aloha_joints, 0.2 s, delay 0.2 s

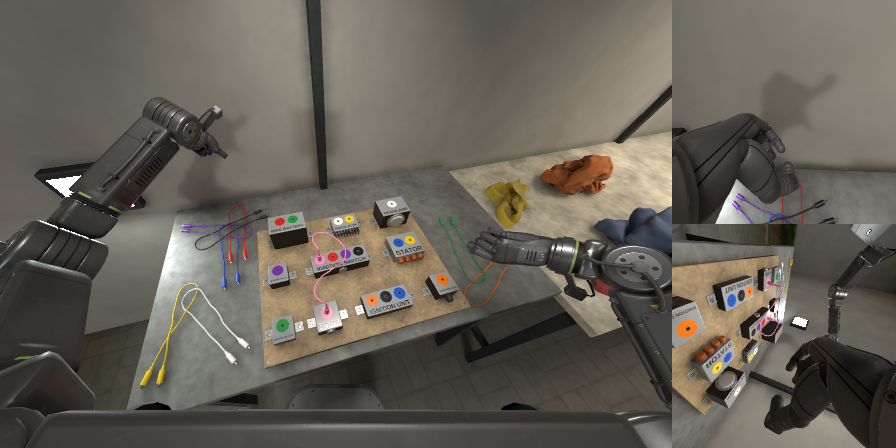R joints -26 50 33 123 -73 60 60, 421 -320 218, 85 16 -50, -19 98 0, 23, tips 13 15 90, 13 64 92, 5 36 62, -8 33 55, -18 33 50. L joints 67 45 -52 78 42 -72 76, 692 322 257, 29 -31 -90, -73 -68 0, 7, tips 14 -26 91, 15 -53 91, 5 -37 63, -8 -34 56, -18 -33 50. Torso joints 819. Base. Head 0 50. Camera 130 0 620, 64 0 -77, 0 -100 0
[1.169, 0.784, -0.902, 1.359, 0.739, -1.248, 1.331, 0.09, 0.014, -0.026, 0.091, 0.015, -0.053, 0.091, 0.005, -0.037, 0.063, -0.008, -0.034, 0.056, -0.018, -0.033, 0.050, -0.449, 0.877, 0.573, 2.150, -1.276, 1.050, 1.051, 0.28, 0.013, 0.015, 0.090, 0.013, 0.064, 0.092, 0.005, 0.036, 0.062, -0.008, 0.033, 0.055, -0.018, 0.033, 0.050, 0.819, 0.000, 0.000, 0.000, 0.001, 0.873]

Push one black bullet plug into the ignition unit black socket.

[1.146, 0.782, -0.906, 1.351, 0.731, -1.225, 1.335, 0.17, 0.014, -0.019, 0.091, 0.014, -0.059, 0.091, 0.005, -0.037, 0.063, -0.008, -0.034, 0.056, -0.018, -0.033, 0.050, -0.448, 0.878, 0.573, 2.149, -1.275, 1.051, 1.051, 0.28, 0.014, 0.014, 0.091, 0.013, 0.064, 0.092, 0.005, 0.036, 0.062, -0.008, 0.033, 0.055, -0.017, 0.033, 0.049, 0.819, 0.000, 0.000, 0.000, -0.002, 0.874]
